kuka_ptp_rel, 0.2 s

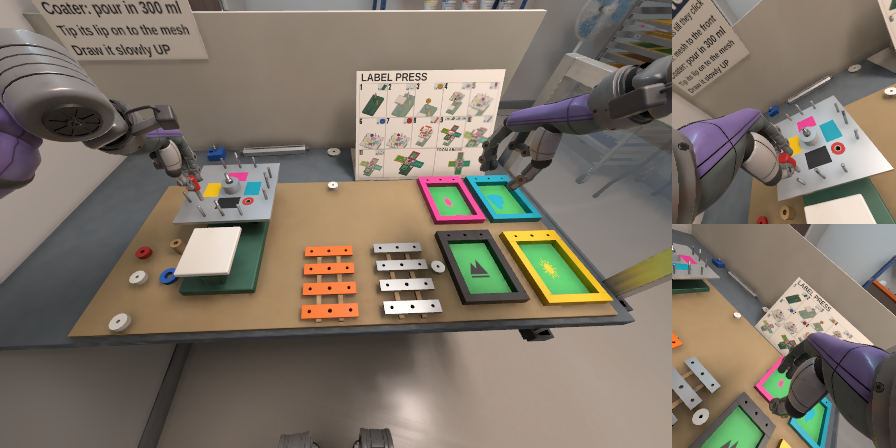R joints 68 65 -12 120 71 -91 21, 480 -302 228, -1 0 -100, 97 25 -1, 39, tips 15 20 124, 24 74 125, 6 73 125, -10 40 66. L joints 111 66 -73 119 57 -83 65, 528 260 191, 1 -1 -100, -98 -21 -1, 9, tips 15 -36 123, 24 -60 125, 5 -59 125, -10 -43 56. Torso joints 389. Base. Head -3 50. Camera 177 -3 464, 65 -3 -76, -4 -100 0

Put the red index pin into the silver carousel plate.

R: PTP_REL {A1 0.51, A2 -0.05, A3 -0.03, A4 0.01, A5 0.14, A6 -0.32, A7 0.07}
R: GRIP(39.1)
L: PTP_REL {A1 1.41, A2 -7.71, A3 -2.94, A4 -2.63, A5 -2.66, A6 -1.97, A7 4.71}
L: GRIP(0.0)
SET_torso({t1 -1.8})
